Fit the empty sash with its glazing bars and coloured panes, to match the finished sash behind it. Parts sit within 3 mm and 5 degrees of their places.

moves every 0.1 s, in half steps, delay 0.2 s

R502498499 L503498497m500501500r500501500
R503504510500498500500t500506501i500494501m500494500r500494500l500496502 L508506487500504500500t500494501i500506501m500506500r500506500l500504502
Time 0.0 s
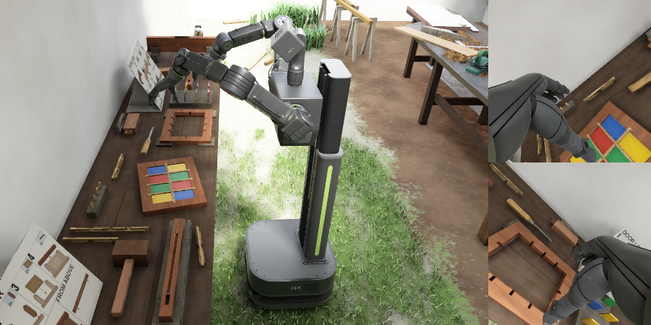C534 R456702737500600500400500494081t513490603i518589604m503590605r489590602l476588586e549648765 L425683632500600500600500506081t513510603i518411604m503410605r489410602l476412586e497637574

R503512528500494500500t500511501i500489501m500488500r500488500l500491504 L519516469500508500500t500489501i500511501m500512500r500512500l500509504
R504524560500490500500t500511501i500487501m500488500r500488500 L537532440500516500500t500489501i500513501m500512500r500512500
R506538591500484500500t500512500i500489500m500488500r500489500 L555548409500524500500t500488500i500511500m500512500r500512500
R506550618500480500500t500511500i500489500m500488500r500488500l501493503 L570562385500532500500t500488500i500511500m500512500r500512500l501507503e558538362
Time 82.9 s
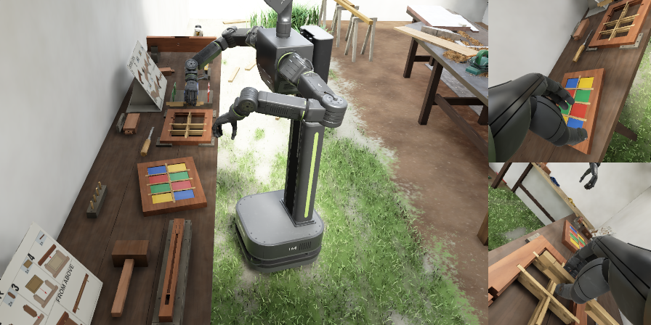C534 R442740743498594465512466407014t513524605i517551606m504550605r489549602l477546592e488677822 L487701599500600500587500451039t513486605i517435606m503435605r489434602l477432592e579666584

R508574506
R505544503
hold
R503506501
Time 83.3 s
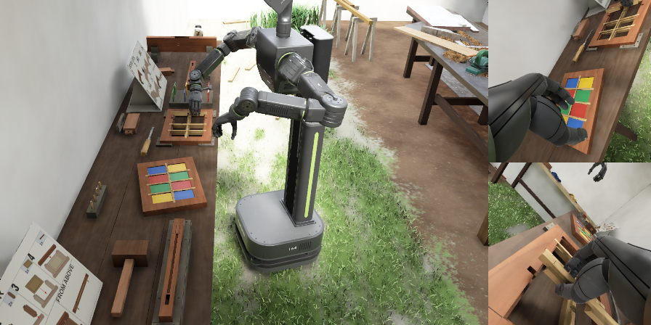C534 R445755746497594465510466407014t513524605i517551606m504550605r489548602l477546592e490682822 L487701599500600500587500451039t513486605i517435606m503435605r489434602l477432592e579666584

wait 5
R501498502
hold
hold
hold
hold
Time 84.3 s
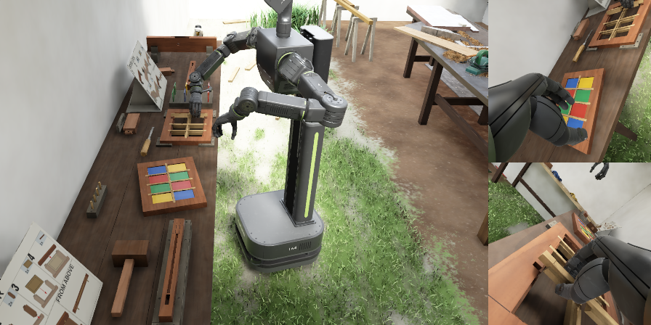C534 R445757746497594466510466406014t513524605i517551606m504550605r489548602l477546592e490684821 L487701599500600500587500451039t513486605i517435606m503435605r489434602l477432592e579666584

R502504499502498499500
R502508499504496501500
hold
R501506502503496501500
R501504502
R501506502
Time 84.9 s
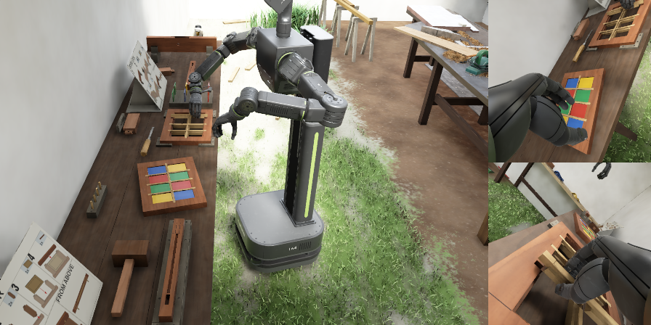C534 R445758746498594467512468406014t513524605i517551606m504550605r489548602l477546592e490685821 L487701599500600500587500451039t513486605i517435606m503435605r489434602l477432592e579666584

hold
R500506500
Rt499510497m500498499r500499499
R498502501
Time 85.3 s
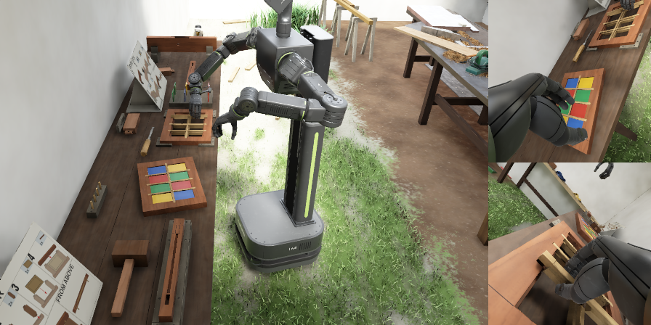C534 R445759746498595467513468406014t513524605i517551606m504550605r489548602l477546592e489685820 L487701599500600500587500451039t513486605i517435606m503435605r489434602l477432592e579666584

R496500501
R496500501
R497502503502500499500
R499502504504500499500
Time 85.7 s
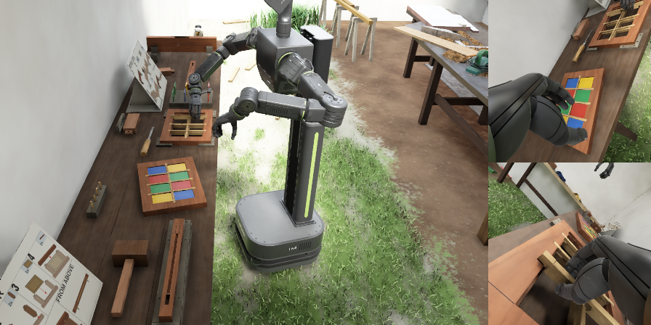C534 R445759746498595467513468406014t513524604i517551606m504550605r489549602l477546592e489686820 L487701599500600500587500451039t513486605i517435606m503435605r489434602l477432592e579666584

R503502503512500498500
R505502503519500500500
R506504500530500501500e483478499
R505504496537500503500
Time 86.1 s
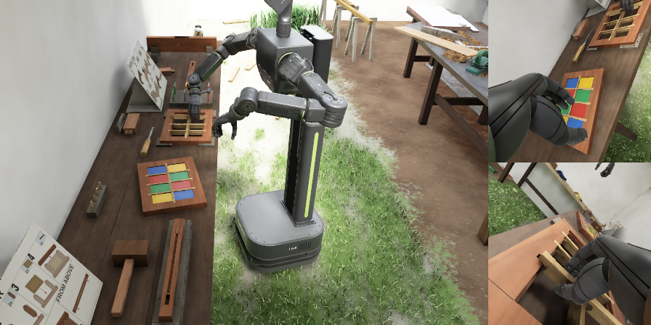C534 R444760747498595469513470406014t513524604i517551606m503550605r489549602l477546592e489686819 L487701599500600500587500451039t513486605i517435606m503435605r489434602l477432592e579666584

R502504493540500502500
R500504494541500504500
R500502494530500503500t498509498r500499500
hold
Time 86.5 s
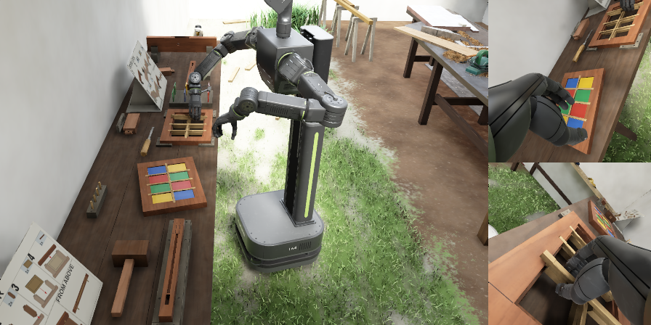C534 R445761747498599486513487402014t513524604i517551606m503550605r489549601l477546592e486683819 L487701599500600500587500451039t513486605i517435606m503435605r489434602l477432592e579666584

hold
hold
R501500502
hold
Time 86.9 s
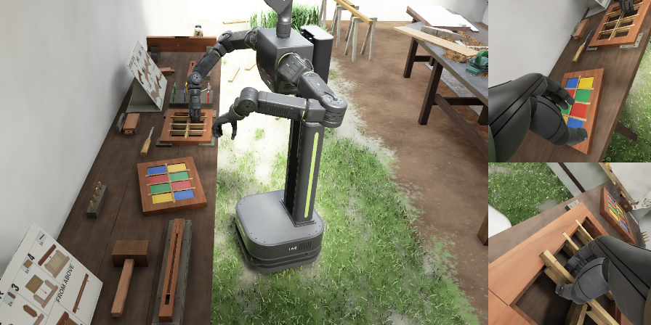C534 R445761746497600499513500401014t512524605i517551606m503550605r489549602l477546592e484682818 L487701599500600500587500451039t513486605i517435606m503435605r489434602l477432592e579666584

hold
R502502499502500499500
R502506499504500501500
R503506501
R501506504
R501504502
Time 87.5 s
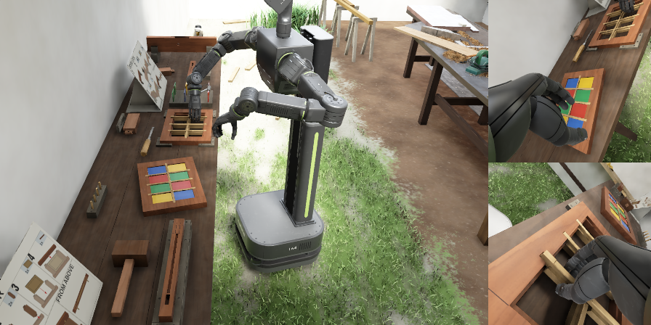C534 R445761746497600500513501401014t512524605i517551606m503550605r489549602l477546592e483682817 L487701599500600500587500451039t513486605i517435606m503435605r489434602l477432592e579666584

R503506501
R502508499
R502510499
hold
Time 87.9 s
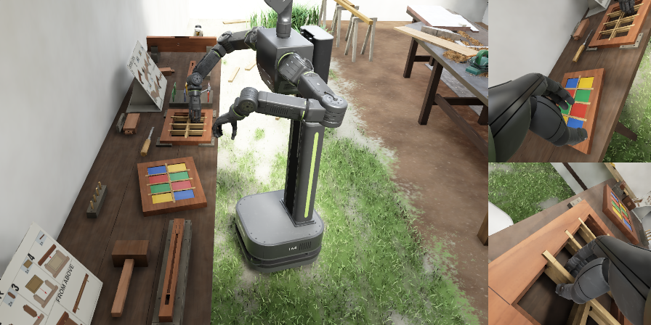C534 R445762746496600502513502401014t512524605i517551606m503550605r489549602l477546592e483683817 L487701599500600500587500451039t513486605i517435606m503435605r489434602l477432592e579666584

hold
hold
R501502502t500505499i500497499m500499500
Rt501500500i500500501m500500501r500501500
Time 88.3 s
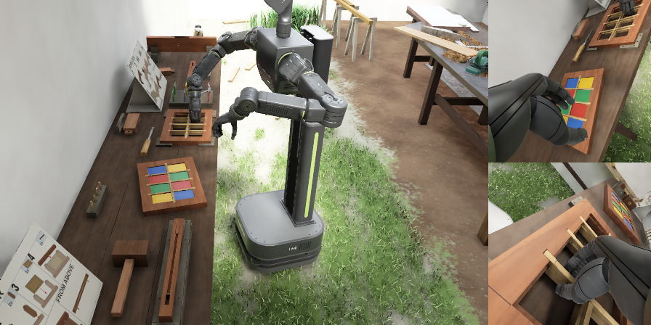C534 R445763746496600502513502401014t512524605i517551606m503550605r489549602l477546592e483683817 L487701599500600500587500451039t513486605i517435606m503435605r489434602l477432592e579666584

Rt500499500i500501500m500501500l500501500
Rt500498500i500502500m500502500r500502500l500502500
Rt500498500i500502499m500503499r500503500l500503500
Rt500497500i500503500m500503500r500503500
Rt500495500i500507500m500508500r500509500l500513500
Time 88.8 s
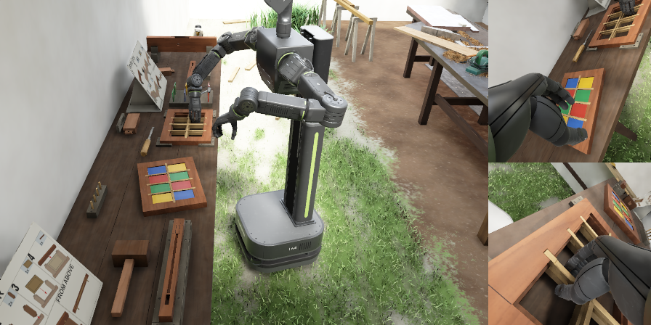C534 R444764746497600502513502401017t513522605i517553606m503552606r489550602l477547592e483683817 L487701599500600500587500451039t513486605i517435606m503435605r489434602l477432592e579666584

Rt500497500r500508500l500514500
Ri501505500
Rl500506499
Rl500502500
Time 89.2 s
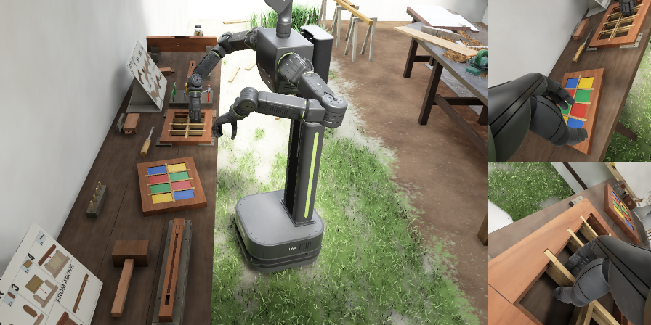C534 R444764746496600502513502401028t512518605i517558606m503558606r489558602l477558592e483683817 L487701599500600500587500451039t513486605i517435606m503435605r489434602l477432592e579666584

hold
Rl500499500
Rl500499500
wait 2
R503476501500504500500t500503500i500497500m500499500r500497500l500496500
R503448501500510500500t501507499i500495499m500498499
R503406501500528500500t500503500i500496500m500497500r500498500l500498500
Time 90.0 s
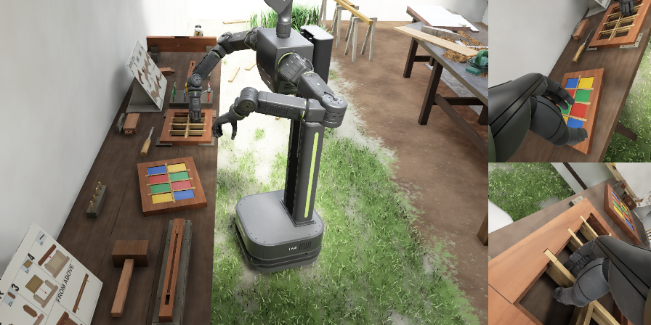C534 R444764746497600502513502401030t512518605i518561606m503560606r489560602l477562592e483683817 L487701599500600500587500451039t513486605i517435606m503435605r489434602l477432592e579666584

R502378508498548501500t500503499i500497499r500499500l500499500
R506378525497566499500t500506498i500496499m500498499
R511394547497576499500t500501500i500499500m500499500
R516430575497582499500t500499501i500501501m500499500
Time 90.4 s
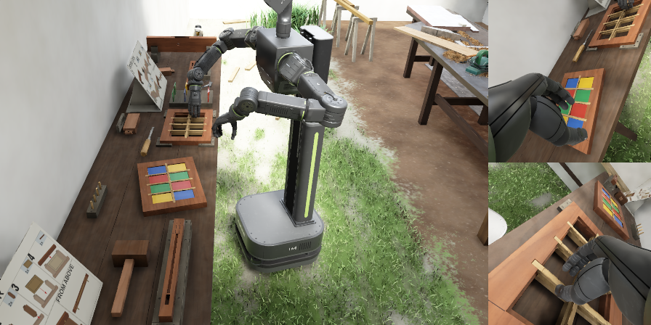C534 R444753747497600502502502400022t513522604i518556605m503558605r489557602l477559592e486677821 L487701599500600500587500451039t513486605i517435606m503435605r489434602l477432592e579666584

R520458594496584499500
R522482608496584499500i500501500
R522492615496584499500t500499500
R523496619497584499500e582436520
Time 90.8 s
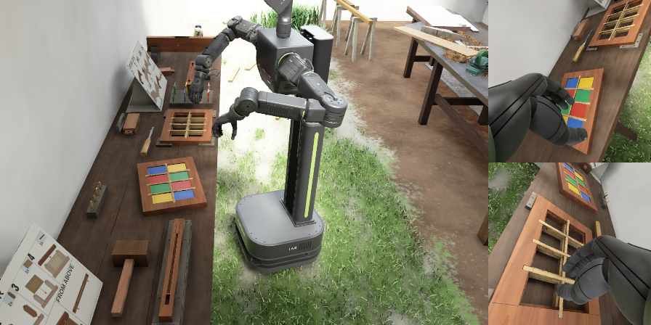C534 R446739756498600503460501408020t513523605i518556606m503557605r489557602l477559592e497663829 L487701599500600500587500451039t513486605i517435606m503435605r489434602l477432592e579666584

R523498619497584499500e580450514
R525498618498584501500e588466514
R525498618498586501500
R523498619498586501500
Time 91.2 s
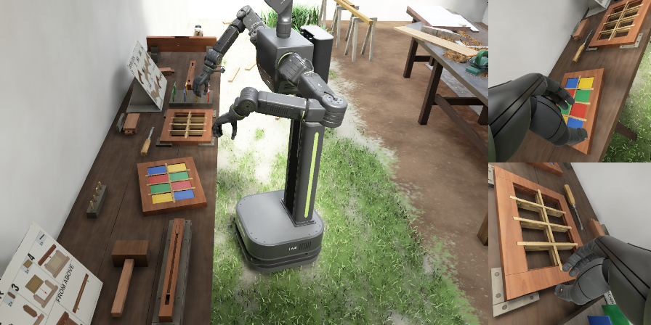C534 R449739774499600502424500435021t513522605i518556605m503556605r489557602l477559592e510652833 L487701599500600500587500451039t513486605i517435606m503435605r489434602l477432592e579666584

R522500615496582501500
R517508593498568501500
R513516567498552501500
R508516537500532500500
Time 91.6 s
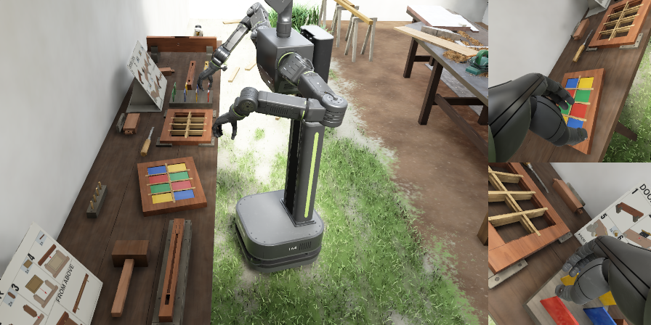C534 R453738792500600501403500475021t513522605i518556605m503556605r489557602l477559592e523649834 L487701599500600500587500451039t513486605i517435606m503435605r489434602l477432592e579666584

hold
hold
hold
hold
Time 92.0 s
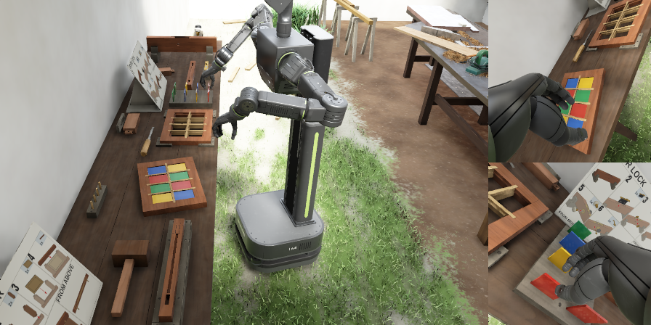C534 R455741801500600500400500497021t513522605i518556605m503556605r489557602l477559592e528651834 L487701599500600500587500451039t513486605i517435606m503435605r489434602l477432592e579666584

R502516499t500503500i500497500m500497500r500498500l500497500
R501530502i500499500m500499500r500495500l500495500
R501542502t501508498i500496499m500498499
R499542503t500501500i500499500m500499500
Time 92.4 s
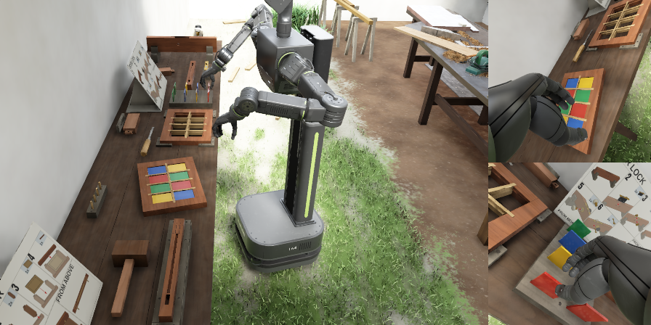C534 R455742801500600500400500498019t513523605i518555605m503555605r489556602l477557592e528651834 L487701599500600500587500451039t513486605i517435606m503435605r489434602l477432592e579666584

R501530502t500503499i500498500
Rt499499501
Rt500501500
Rt500505499i500497499m500498499r500496500l500496500
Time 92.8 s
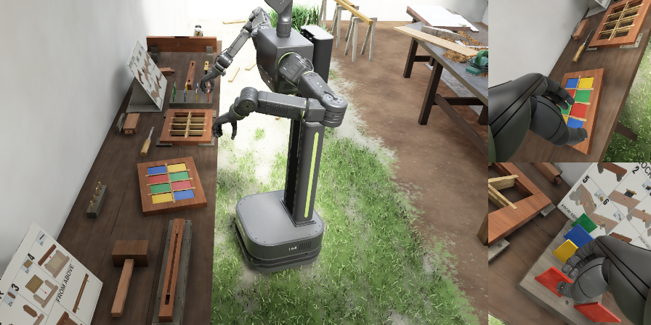C534 R454748801500600500400500498013t513527604i518553605m503554605r489552602l477554592e525655834 L487701599500600500587500451039t513486605i517435606m503435605r489434602l477432592e579666584

R502500499t500503500i500496500m500495500l500495500
Rt500503500r500495500l500495500
Rt500502501i500497501m500496501r500495500l500494500
Ri500496500m500495500r500495500l500495500
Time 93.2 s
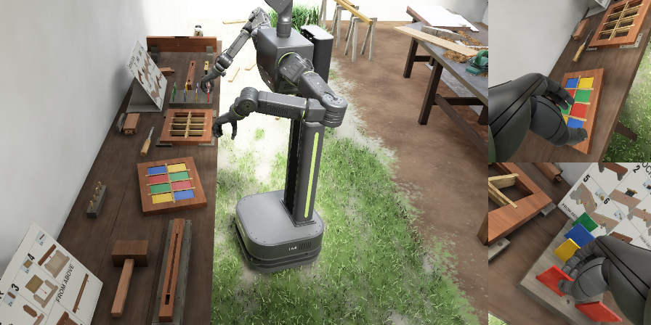C534 R455748801500600500400500498007t513530604i518550605m503551605r489549602l477550592e524655834 L487701599500600500587500451039t513486605i517435606m503435605r489434602l477432592e579666584

Rt500503500i500495500m500495500r500495500
Rt500499500i500494500m500494500r501499500
Rt500503499i500499499m500500499r501499500l500498500
Rt501509497i499498498m500500499r501498499
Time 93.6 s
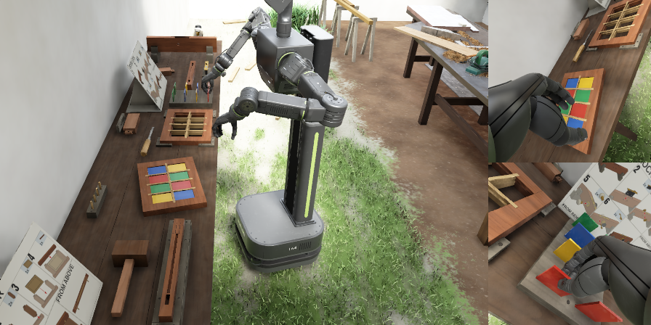C534 R455748801500600500400500498002t513531605i518546606m503546606r489545603l476545592e524655834 L487701599500600500587500451039t513486605i517435606m503435605r489434602l477432592e579666584

Rt501512496i499498498
Rt501510497
Ri500496499m500498499
hold
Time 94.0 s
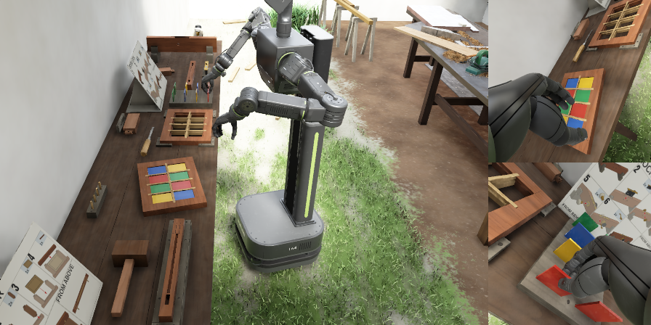C534 R455748801500600500400500498001t513533604i517546605m503546605r490545603l476543592e524655834 L487701599500600500587500451039t513486605i517435606m503435605r489434602l477432592e579666584

hold
R502478499
R501456497
R499436490501500496500
R496432474501500491500
R488448430503500482500
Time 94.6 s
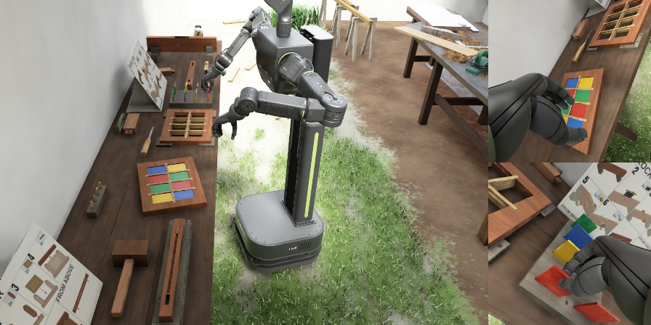C534 R455746801500600500400500498000t513533604i518545605m503546605r490545603l476543592e525654834 L487701599500600500587500451039t513486605i517435606m503435605r489434602l477432592e579666584

R480470387503502476500
R475488350503502472500
R471496333505504469500t500508497i500494497
R471498324506502467500
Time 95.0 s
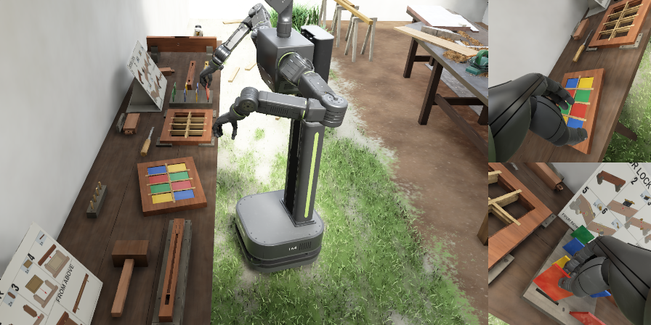C534 R453737793507600501400507498000t513533604i518546606m503545605r490544602l476543592e521651834 L487701599500600500587500451039t513486605i517435606m503435605r489434602l477432592e579666584

R472498322506502467500
R474500321506502467500e315572400
R474500321504502467500e319546373
R474498321504502467500e326514352
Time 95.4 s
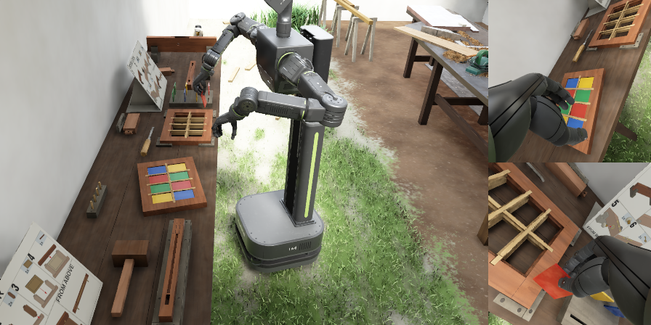C534 R449737767524597503403524501000t513533604i518546605m503545605r490544602l476543592e495663828 L487701599500600500587500451039t513486605i517435606m503435605r489434602l477432592e579666584

R473498324505502469500e340480335
R475502338505502471500e366464331
R477508362507502475500e396456338
R485524406505502482500e433464377
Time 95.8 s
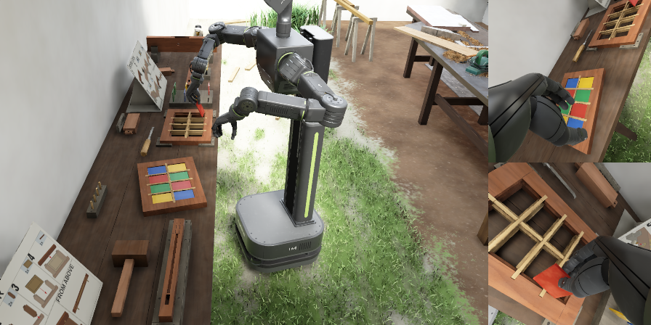C534 R445738739542591505409542503000t513533604i518546605m503545605r490544602l476543592e468668808 L487701599500600500587500451039t513486605i517435606m503435605r489434602l477432592e579666584

R492536450e462476420 Le496498499
R496532482e483490459
R499522498e493494485
hold
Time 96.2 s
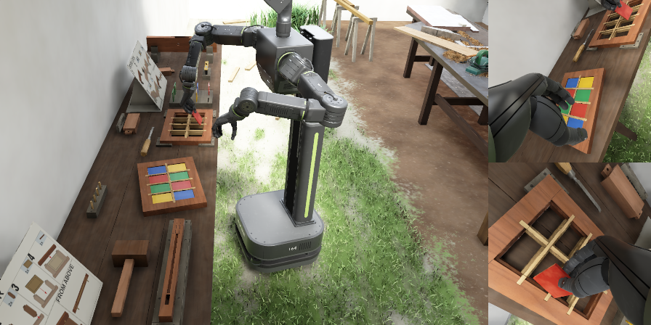C534 R442740721553585508415552505000t513533604i518546605m503545605r490544602l476543592e454662786 L487701598500600500587500451039t513486605i517435606m503435605r489434602l477432592e579665584

hold
hold
hold
R503502503500500494500t499507498i499495499r500498499
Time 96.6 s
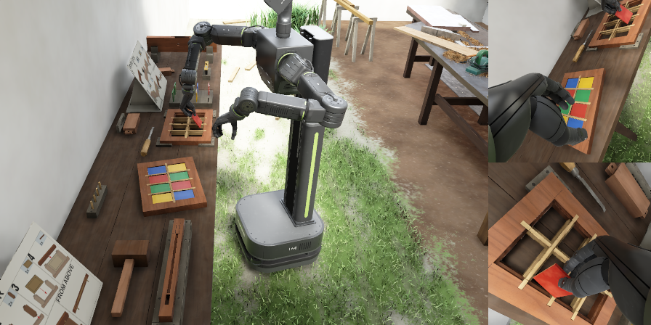C534 R442743721553585507415552505000t513533604i518546605m503545605r490544602l476543592e453662784 L487701599500600500587500451039t513486605i517435606m503435605r489434602l477432592e579667584

R504504505499498490500
R504508505499498490500
R503508503
R503512503
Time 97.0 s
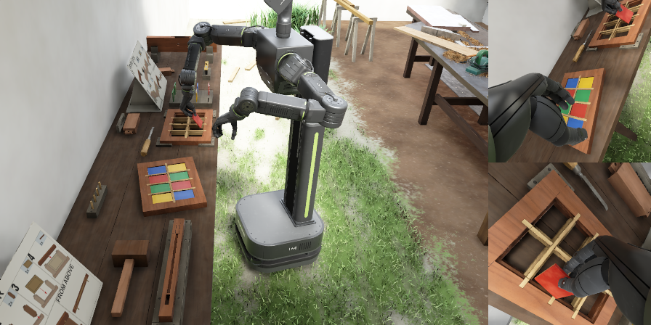C534 R442744721555583507417555505000t513533604i518546606m503545605r490543602l476543592e453662784 L487701598500600500587500451039t513486605i517435606m503435605r489434602l477432592e579667584

R504512501
R504510499
R505506496
R504504499491494499500
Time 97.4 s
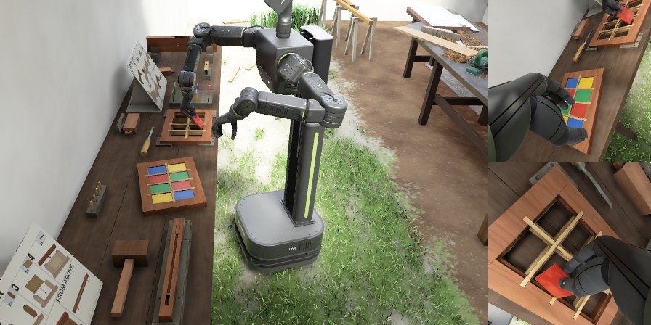C534 R443745721557582507418557504000t513533604i518546606m503545605r490543602l476543592e453663784 L487701598500600500587500451039t513486605i517435606m503435605r489434602l477432592e579667584

R504504505483486499500
R506506511476482497500
R508504512477480499500
R510504511483486499500
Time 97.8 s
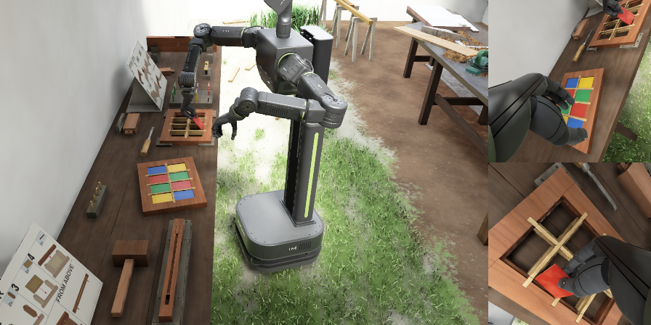C534 R443746720557582506418557498000t513533604i518546606m503545605r490543602l476543592e454664785 L487701598500600500587500451039t513486605i517435606m503435605r489434602l477432592e579667584

R509502508
R508506506
R508508504t499506498i500496498m500500501r500499500
Rt500502499i500498499m500500501r501500500
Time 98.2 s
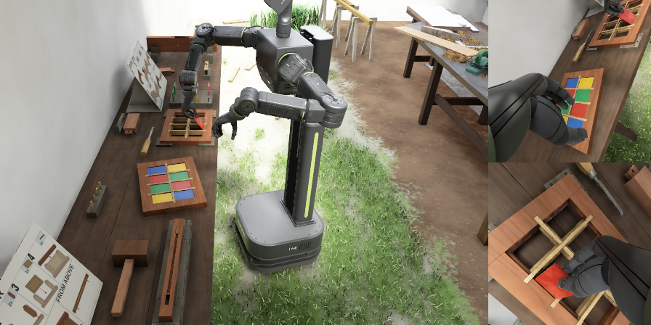C534 R444747721557582503419557487000t513533604i518546606m503545605r490543602l476543592e456665790 L487701598500600500587500451039t513486605i517435606m503435605r489434602l477432592e579667584

Rt500499500i500501500m500501500r500501500l500501500
Rt500499500i500501500m500501499r500502500l500502500
Rt500498500i500502500m500502499r499502500l500503500
Rt500497500i500503500m500503500r500503500l500503500
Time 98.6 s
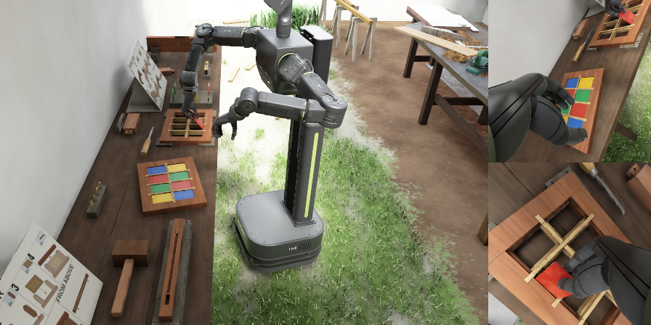C534 R444748722557582502419557487002t513531604i518547605m503546605r490543602l476543592e456666791 L487701598500600500587500451039t513486605i517435606m503435605r489434602l477432592e579667584

Rt500496500i500505500m500504500r500504500l500504500
Ri500503500
hold
Rm500501500
